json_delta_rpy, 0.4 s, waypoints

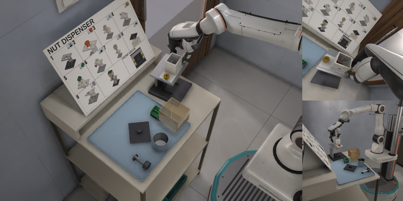R 636 47 160, 0 0 -100, 100 0 0, 7, tips 22 46 176, 22 86 178, 9 64 90, -14 59 80, -31 59 73. Camera 114 838 1138, 38 -45 -81, -76 -65 0

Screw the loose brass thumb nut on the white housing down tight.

{"arm": {"position": {"x": 0.4, "y": 0.3, "z": 0.0}, "rotation": {"roll": 0.1, "pitch": 0.3, "yaw": -0.3}, "grip": 0.10, "thumb": {"thumb_x": -2.0, "thumb_y": -5.2, "thumb_z": 0.0}, "index": {"index_x": 1.0, "index_y": 5.1, "index_z": 0.0}, "middle": {"middle_x": 0.1, "middle_y": -0.7, "middle_z": 3.7}, "ring": {"ring_x": 0.2, "ring_y": 0.8, "ring_z": 2.2}, "little": {"little_x": 0.8, "little_y": -0.8, "little_z": 2.6}}}
